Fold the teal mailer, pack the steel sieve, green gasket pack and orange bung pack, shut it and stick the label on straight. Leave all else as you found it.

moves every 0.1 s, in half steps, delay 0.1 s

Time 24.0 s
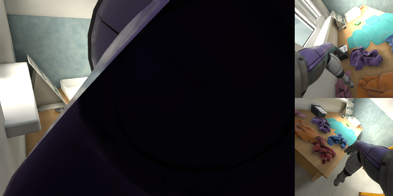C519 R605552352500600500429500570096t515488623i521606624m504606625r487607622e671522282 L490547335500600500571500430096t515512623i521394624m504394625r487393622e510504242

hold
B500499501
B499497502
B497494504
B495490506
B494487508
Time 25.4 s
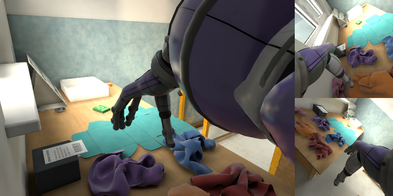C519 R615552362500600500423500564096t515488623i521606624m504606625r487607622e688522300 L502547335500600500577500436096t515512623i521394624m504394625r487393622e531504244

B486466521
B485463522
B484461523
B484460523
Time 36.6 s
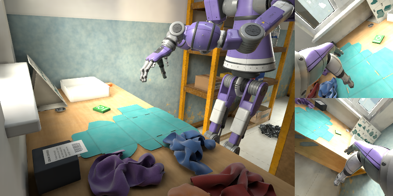C519 R520552575500600500413500450096t515488623i521606624m504606625r487607622e604522620 L506547459500600500587500550096t515512623i521394624m504394625r487393622e601504454

B506473509
B505474509
B505476508
B504477508
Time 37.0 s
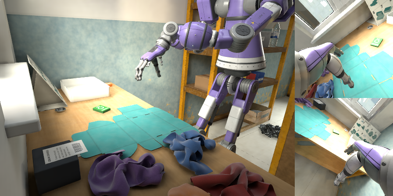C519 R511552580500600500415500448096t515488623i521606624m504606625r487607622e594522628 L501547464500600500585500552096t515512623i521394624m504394625r487393622e595504462

B504479507
B503482506
B503484506
B503486505
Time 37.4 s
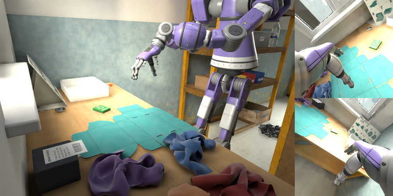C519 R504552584500600500416500446096t515488623i521606624m504606625r487607622e587522633 L496547468500600500584500554096t515512623i521394624m504394625r487393622e591504467

B503487504
B502489503
B501492503
B501494502
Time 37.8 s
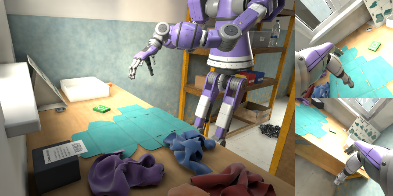C519 R500552587500600500416500445096t515488623i521606624m504606625r487607622e582522636 L493547471500600500583500555096t515512623i521394624m504394625r487393622e589504470

B501496501
hold
hold
hold
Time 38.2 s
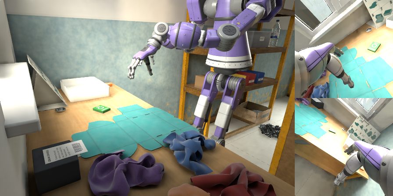C519 R499552587500600500417500445096t515488623i521606624m504606625r487607622e581522637 L493547471500600500583500555096t515512623i521394624m504394625r487393622e588504471

hold
Lt500502500i500497499m500499500
Lt500509496i500490495m500494497r500497499
Lt500516491i500484490m500490493r500492495
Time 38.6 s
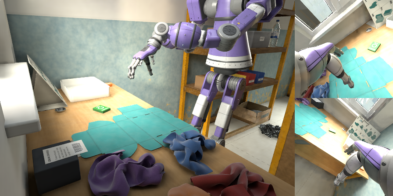C519 R499552587500600500417500445096t515488623i521606624m504606625r487607622e581522637 L493547471500600500583500555096t515513622i521393624m504393625r487393622e588504471

Lt503519487i500480486m500482487r500482488
Lt500516488m500482486r500481486
Lt500509491i500491491
Lt498504496m500493495r500493493
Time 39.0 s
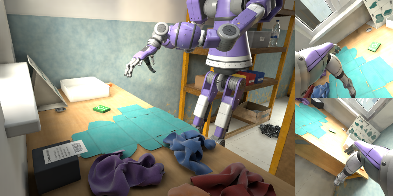C519 R499552587500600500417500445096t515488623i521606624m504606625r487607622e581522637 L493547471500600500583500555096t516534609i521373610m504374611r487374609e588504471

Lt497501498r500497497
Lt499501499i500499499r500498498
Rt500498500i500503499m500501500
Rt500491496i500510495m500506497r500503499
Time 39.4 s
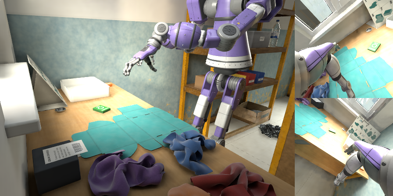C519 R499552587500600500417500445096t515488623i521606624m504606625r487607622e581522637 L493547471500600500583500555096t514536606i521371607m504369608r487370604e588504471

Rt500484491i500517490m500511493r500509495 Lt501500500
Rt503480487i500520485m500519487r500518488
Rt500484487i500517487m500518486r500519486
Rt501491492
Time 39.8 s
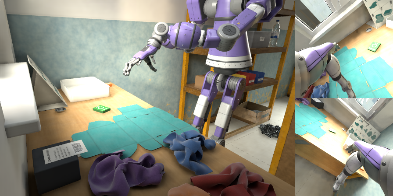C519 R499552587500600500417500445096t516469612i521624614m504621616r487620614e581522637 L493547471500600500583500555096t515536606i521370607m504369608r487369604e588504471

Rt498496496i500504495m500506495r500508493
hold
R500500498t499501500i500496503m500499501r500498501 Lt500499501i500501501m500502501r500501501
R503498467500494500500t500505504i500495504m500495504r500495504 L523494478t500495505i500505505m500506505r500505505
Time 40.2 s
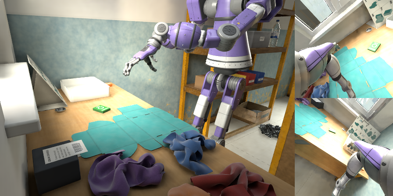C519 R499552587500600500417500445096t515463607i521630607m504630608r487631605e581522637 L493547471500600500583500555096t515536606i521370607m504369608r487369604e588504471

R509494426500484500500t500506505i500494505m500494505r500494505 L555488447t500494505i500506505m500506505r500506505
R513492399500478500500t500510508i500494504m500490508r500491508 L576484428t500490508i500505504m500505504r500510508
R514492391500476500500t500510507i500494504m500495504r500495504 L579482423t500496503i500506505m500506505r500506505
R512492393500478500500t500509506i500490507m500491506r500492506 L578482425t500494505i500510508m500510508r500509507
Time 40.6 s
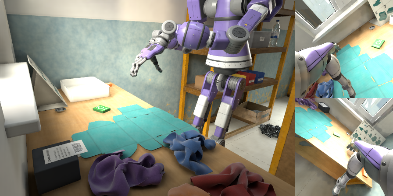C519 R501551571500600500424500435096t515472613i521622613m504622615r487622612e573524632 L505545460500600500583501555096t515528613i521376612m504376614r487378611e601507459

R512492393500478500500i500490507m500489507r500494504e449520445 L578482425t500493504i500511508m500511508r500505504e578494440
R514492393498476500500t500504502i500490507m500488507r500489507e454520438 L578484427t500493504i500513508m500512507r500509506
R514492391498476500500t500504502i500489506m500489505r500488506 L580484425502502498500t500494503i500508504m500507503
R512492393500478500500t500506504i500488505m500489503r500488504 L578482425t500495503i500508504m500509503r500510505
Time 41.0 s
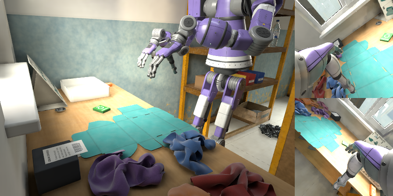C519 R504550548500600500436500423096t515480619i521611622m504609623r487612619e562528619 L522541445500600500583500555096t515521618i521389622m504389623r487386618e618505448

R512492391500476500500t500507504i500488503m500490502r500489502 L580482425t500494504i500507503m500506502
R512492395498476500500t500507503i500492501m500490501r500489500 L576482428500500500500t500493503i500511502m500510501r500510502
R514492393498476500500t500510503i500490500m500488500r500488500 L578482425t500491503i500511501r500511500
R514492393498476500500t500511502i500489500m500489500r500488500 L578482425t500488502i500511500m500511500r500511500
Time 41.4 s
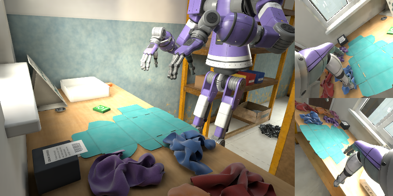C519 R507548525500600500451500413093t515488623i521597626m504596626r488597621e552529602 L539537429500600500584500554096t515513623i521402626m504399625r487398622e636501441

R514492393498476500500t500509501i500489500m500488500r500488500 L578482427i500504500m500506501r500510500
R512492393500476500500t500511500i500489500m500488500r500488500 L562486442500502500500t500493501i500504500m500506501r500505500
R512490391500478500500t500510500i500489500m500489500r500489500e480486408 L537492464t500494500i500503500m500505500r500504500
R512492393498478500500t500511500i500488500m500488500r500488500 L516498483t500494500
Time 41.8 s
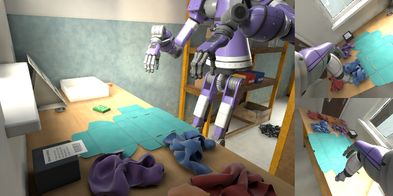C519 R510546502500600501467501406065t515502625i521582626m504581626r488582621e546526583 L553534415500600500584500554078t515502624i521409626m504408626r488409622e648495438

R514492391498476500500t500511500i500489500m500494500r500495500e472466421 L505498493
R514492391498476500500t500510500i500487500m500492500r500493500e453450432 Li500502500
R512492395498478500500t500511500i500494500m500494500r500490500e450438437 Li500500499
R513494397498478500500t500511500i500492500m500489500r500488500e466440426 Lt500499500i500500499
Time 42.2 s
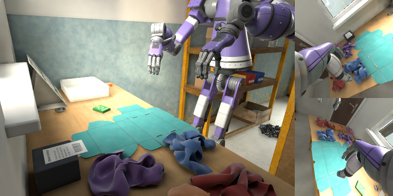C519 R513545478500600501484501401040t515515625i521567626m504571626r488572622e538517566 L554533414500600500584500554070t515497624i521412625m504411625r488410622e649494438

R512490393498478500500t500512500i500494500m500488500r500488500 Li500499500
R511494424498484500500t500512500i500494500m500494500r500495500
R505496467498494500500t500513500i500494500m500495500r500496500
Rt500504499i500496499m500497499r500498500
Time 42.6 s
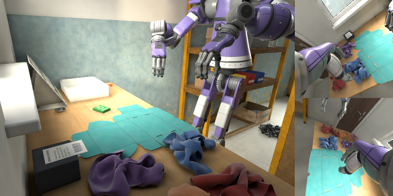C519 R516543460500600501497501400016t515529625i521560626m504560626r488559622e537508553 L554533414500600500584500554070t515496624i521411625m504411625r488410622e649494438

Rt500501500i500498500m500498500r500499500
Rt500504500i500499500m500499500r500499500
Rt501511497i500495498m500497499
R500502498t500502500i500499500m500499500
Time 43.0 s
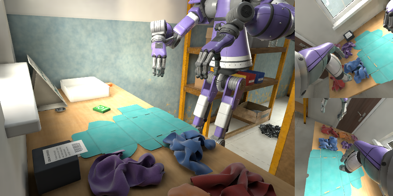C519 R516543460500600500497500400008t515534625i521557626m504557626r488558622e537508553 L554533414500600500584500554070t515496624i521411625m504411625r488410622e649494438

R498502498t500501500
Rt500497501 L500500498
Rm500501500
L500500500
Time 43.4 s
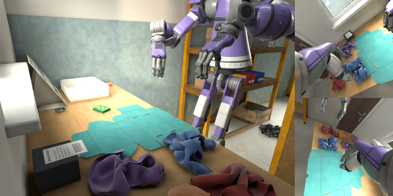C519 R516544460500600500496500400004t515537624i521556626m504556626r488557622e537508553 L554533414500600500584500554070t515496624i521411625m504411625r488410622e649494438

hold
R500504500 L502504500
R502518502502500498500e498516500 L502518500502500498500e499508496
R504536501e494538499 L502536502e497526494
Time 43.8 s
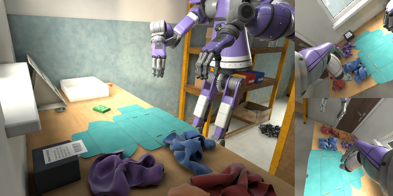C519 R516545460500600500497500400005t515537624i521556626m504557625r488557622e537509553 L555534414500600500584500554070t515496624i521411625m504411625r488410622e649495438

R502550502502500498500e488562500 L502550502502500498500e498544490
R500550502500500498500e484570500 L502550500502500498500e500552490
R500556502e488572500 L500556500e499558492
R498542498e488562498 L498544500e501550492
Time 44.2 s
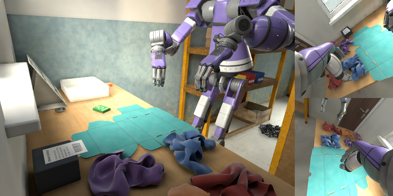C519 R516558460502600501497501400005t515537624i521556626m504557625r488557622e535523553 L555547414503600502584497554070t515496624i521411625m504411625r488410622e649506436

R500536498e488556498 L500536500e503544491
R500536500e490556498 L500534500e503544491
R500536500e490556498 L500538500e501546494
R500534500e489556496 L500536500498500502500e501546494
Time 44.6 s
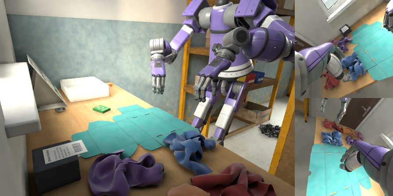C519 R516566460502600501497501400005t515537624i521556626m504557625r488557622e533536553 L555556414502600502584497554070t515496624i521411625m504411625r488410622e649516434

R498536498500500502500e491554495 L500536498e501546494
R498536498e493552497 L498536498e499546494
R500536500e493550497 L498536500e497544494
R500536500e493550497 L498536500e499546496
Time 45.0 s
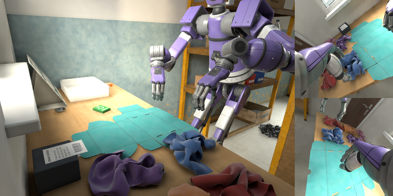C519 R516574460501600501497501400005t515537624i521556626m504557625r488557622e531547552 L555564414501600501584498554070t515496624i521411625m504411625r488410622e649526433

R498532498e493546497 L500532500e499544496
R498534498498500502500e493546497 L500534498e500544498
R498532498e496544499 L500532498498500502500e500542498
R498528500e493542497 L498528500e500542498
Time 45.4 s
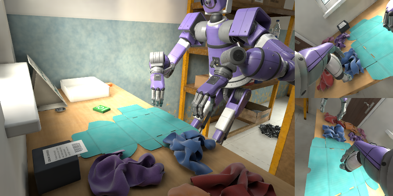C519 R516581460500600500497500400005t515537624i521556626m504557625r488557622e530557552 L555571414501600501584499554070t515496624i521411625m504411625r488410622e649535433

R500512498e493528495 L498514500e498530498
hold
R500500500 L500498498
hold
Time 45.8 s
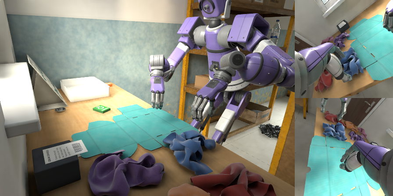C519 R516582460500600500497500400005t515537624i521556626m504557625r488557622e529561551 L554572414500600500584500554070t515496624i521411625m504411625r488410622e649539432

hold
hold
R506528463t500501500i500499500m500499500r500499500e495486481 L463528483500498500500
R511552427t500506498i500495498m500498499r500494500e503478455 L428550466
R512558421t500501500i500497500m500498500r500498500e516482445 L424558465
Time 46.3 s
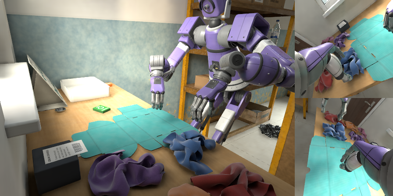C519 R517586455500600500497500400004t515537624i521556626m504556625r488557622e529558546 L550576412500600500584500554070t515496624i521411625m504411625r488410622e641544433

R513548437t500503501i500495500m500495500r500495500e513482455 L443552474
R510538460498500502500e500482474 L468548487
R503530479t500503501i500497500m500496500e491486491 L487544494
R501528492t501509497i500494498m500497499e490494500 L495544497
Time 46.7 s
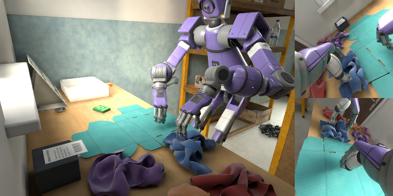C519 R519596443500600501497501400000t515540625i521552626m504552625r487551622e530554540 L539586407500600500584499554070t515496624i521411625m504411625r488410622e632549435

R502522498t502519492i499489495m500495497e494498503 L497540496
R500514500t502522490i499487494m501494497 L498536498
R500510500t504529485i498482491m501492496 L500532500
L500522500500498500500
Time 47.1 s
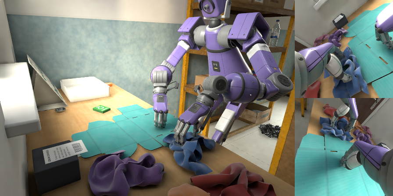C519 R519599443499600500497500400000t515545623i522551625m504549624r487551622e529554540 L539594406500600500584500554070t515496624i521411625m504411625r488410622e632551437

R500504500
Lt500499500
hold
Li500501500
Lt500496500i500503500m500503500r500502500
Lt500494500i500506500m500505500r500505500
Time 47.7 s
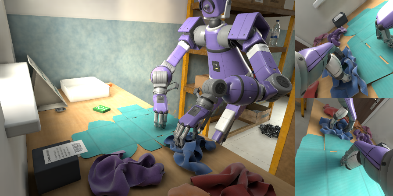C519 R519600443500600500497500400000t514546623i521551625m505549624r487551622e529554540 L539596406500600500583500555070t515496624i521411625m504411625r488410622e632552437

Lm500505500
Lt500495500i500506500m500505500r500505500
Lt500495500i500506500m500505500r500505500
Li500505500m500505500r500505500
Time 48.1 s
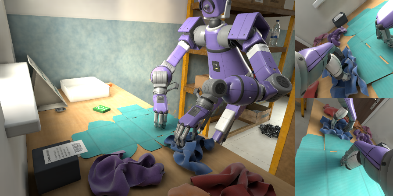C519 R519600443500600500497500400000t514546623i521551625m505549624r487551622e529554540 L539596406500600500583500555058t515490624i521417625m504417625r488416622e632552437

Lt501495500i500505500m500505500r500505500
Li500505500m500505500r500505500
Lt501496500i500505500m500505500r500505500
R498506500 L500500500t500496500i500505500m500505500r500505500
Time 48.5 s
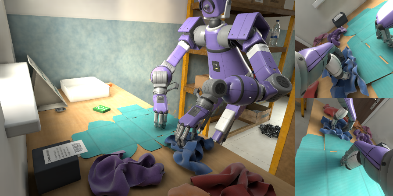C519 R519600443500600500497500400000t514546623i521551625m505549624r487551622e529554540 L539596406500600500583500555048t515486624i521423625m504423625r488422622e632552437

R498510500 L500498500t500496500i500505500m500505500r500505500
R498512502 L500496500t500496500i500505500m500505500r500505500
R498514502 L498492500t500496500i500505500m500505500r500505500
L498486500t500496500i500505500m500505500r500505500
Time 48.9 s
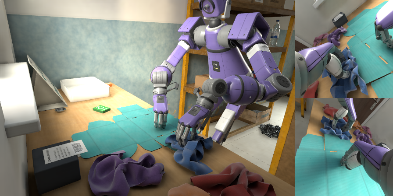C519 R519600442500600499497499400000t514546623i521550625m504549624r487551622e530554540 L539595406500600500584500555038t515482624i521429625m504428625r488428622e632551437

L500482498t500496500i500505500m500505500r500506500
L500476498t500496500i500505500m500505500r500506500
L498472500t500495500i500505500m500505500r500506500
L496478501t500495500i500505500m500505500r500506500
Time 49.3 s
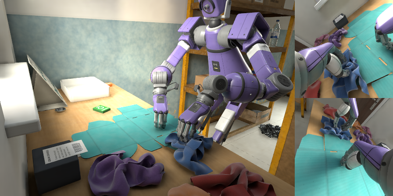C519 R519600442500600499497499400000t514546623i521550625m504549624r487551622e530554540 L539591407500600500584500555027t515477624i521435625m504435625r488435622e632550436

Lt500495500i500505500m500505500r500506500
Lt500495500i500505500m500505500r500506500
Lt500495500i500505500m500505500r500506500
Lt500495500i500505500m500505500r500506500
